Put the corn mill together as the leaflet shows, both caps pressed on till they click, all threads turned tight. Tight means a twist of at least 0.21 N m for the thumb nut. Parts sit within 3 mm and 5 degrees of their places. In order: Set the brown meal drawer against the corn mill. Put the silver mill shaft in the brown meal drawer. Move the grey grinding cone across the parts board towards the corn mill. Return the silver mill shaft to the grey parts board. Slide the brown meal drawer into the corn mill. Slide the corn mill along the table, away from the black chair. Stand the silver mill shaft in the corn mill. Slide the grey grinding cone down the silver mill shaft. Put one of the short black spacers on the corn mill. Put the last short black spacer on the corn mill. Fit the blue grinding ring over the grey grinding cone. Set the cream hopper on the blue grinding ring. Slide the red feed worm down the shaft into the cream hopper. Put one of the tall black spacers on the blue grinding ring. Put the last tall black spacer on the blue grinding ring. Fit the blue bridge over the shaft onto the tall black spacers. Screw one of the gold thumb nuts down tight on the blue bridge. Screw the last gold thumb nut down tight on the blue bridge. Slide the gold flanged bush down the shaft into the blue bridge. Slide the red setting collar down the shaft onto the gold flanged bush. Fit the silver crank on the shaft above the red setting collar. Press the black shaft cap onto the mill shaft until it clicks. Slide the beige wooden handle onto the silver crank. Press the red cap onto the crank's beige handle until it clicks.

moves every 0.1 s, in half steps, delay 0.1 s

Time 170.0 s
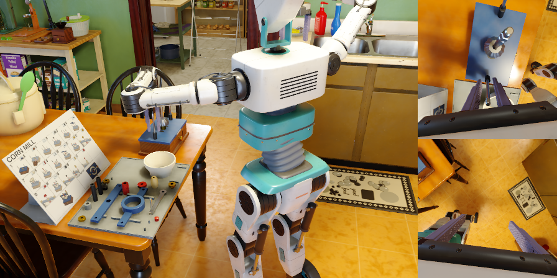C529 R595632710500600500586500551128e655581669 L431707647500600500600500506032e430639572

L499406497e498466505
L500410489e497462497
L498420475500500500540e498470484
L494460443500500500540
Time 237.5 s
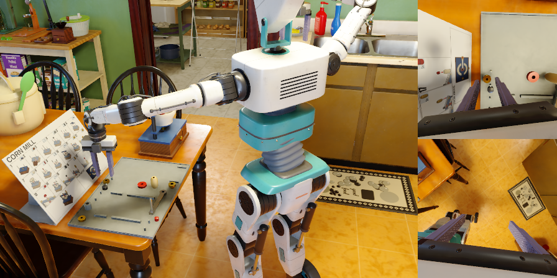C529 R595632710500600500586500551128e655581669 L385731591500600500600500493046e434636541

L498522499e496496509
L498542499e498504514
L498542504
L500532500
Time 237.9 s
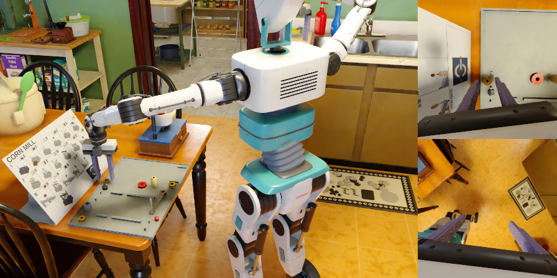C529 R595632710500600500586500551128e655581669 L385737591500600500600500494046e433636543

L502516501
hold
hold
L498498499502500501460
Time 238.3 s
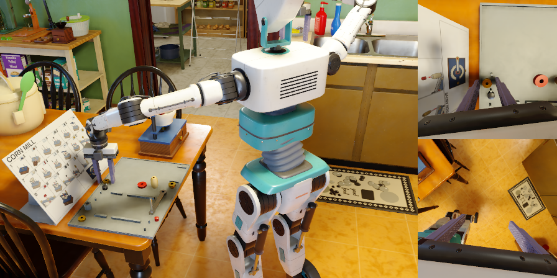C529 R595632710500600500586500551128e655581669 L385740591500600500600500494046e433638545

L498500499502500501460
L500500500500500500460
hold
L499500502500500500473
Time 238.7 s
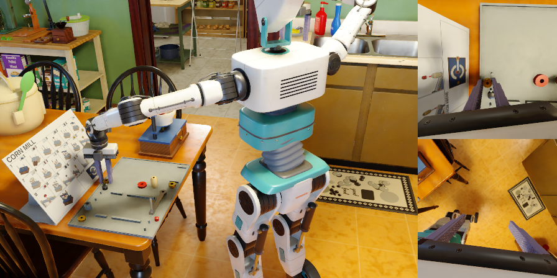C529 R595632710500600500586500551128e655581669 L385740591500600500600500493027e433638544

hold
L500500500
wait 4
L502476501
L503452503
L510440517500492500500
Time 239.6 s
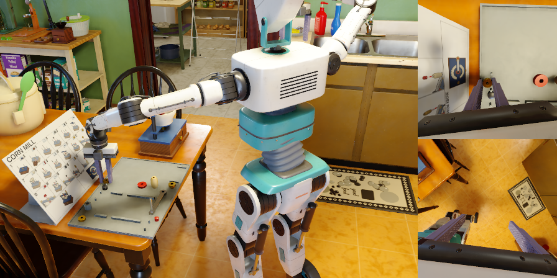C529 R595632710500600500586500551128e655581669 L385738591500600500600500493027e433637543

L521440533498484499500
L531436553498476499500
L538434567501470498500
L543434571501468498500
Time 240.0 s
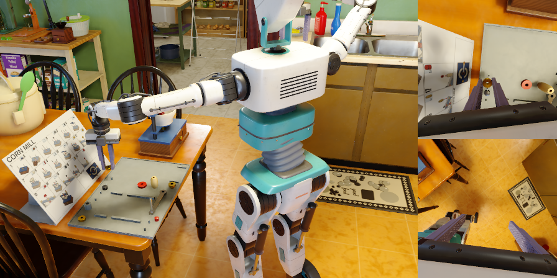C529 R595632710500600500586500551128e655581669 L389725598499600500600501505027e433634542

L543434571500466500500
L541434570500466500500
L541434572501468498500e488488543
L541432572501468498500e488486547
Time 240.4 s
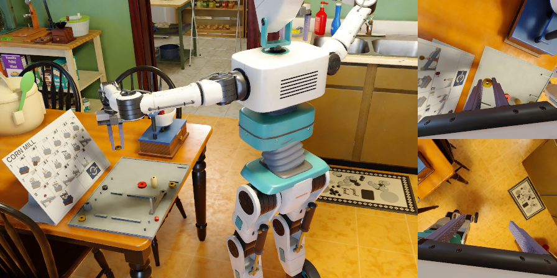C529 R595632710500600500586500551128e655581669 L398710614499600500596501529027e432633547

L543432571500466500500e490486548
L544434569498466499500
L541434570501468498500
L540442568501466498500
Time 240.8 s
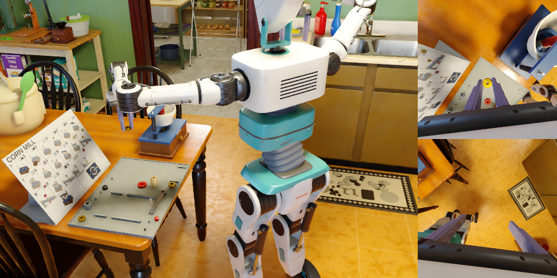C529 R595632710500600500586500551128e655581669 L407695629499600500585501552027e429630558

L538448567500466500500
L541452570500466500500
L546454579500466500500
L548458580500466500500e512474577
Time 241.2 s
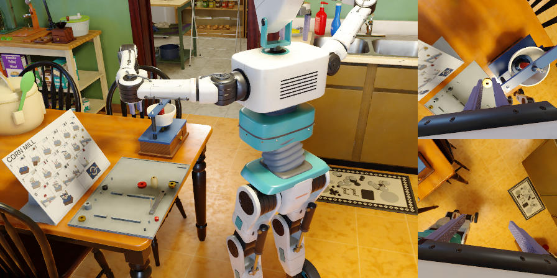C529 R595632710500600500586500551128e655581669 L416683645500600500569500572027e429627572

L546462579502466501500e516476574
L543466576502466501500e520480574
L544472574500466500500
L544478574500466500500
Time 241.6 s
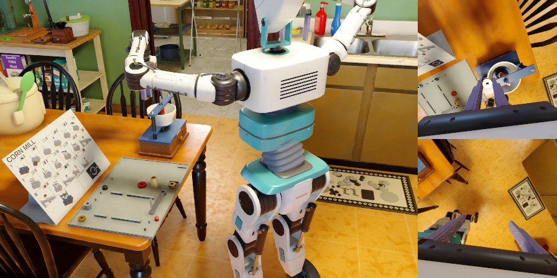C529 R595632710500600500586500551128e655581669 L426675662500600500548500587027e432622589

L543486576502466501500
L545492576502464501500
L545492576502464501500
L543492576502466501500
